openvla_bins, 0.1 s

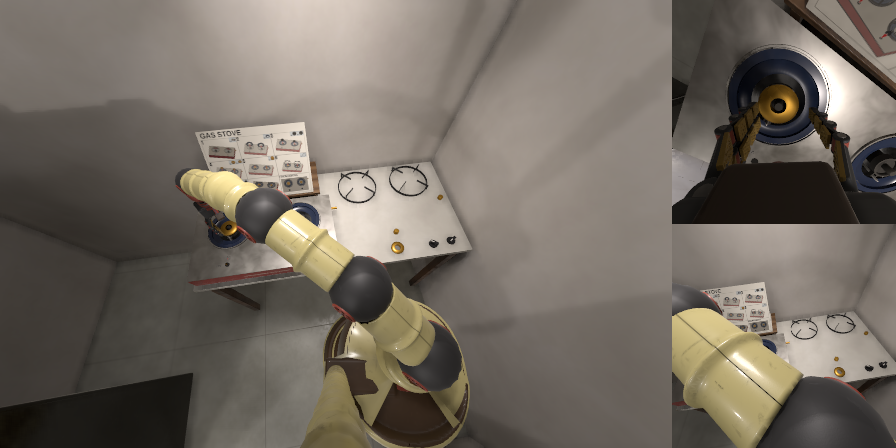R -448 0 936, -1 47 88, 72 -61 33, 80. Base. Camera 955, 1 -48 -88

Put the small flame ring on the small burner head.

148 127 124 128 128 128 138 128 128 128
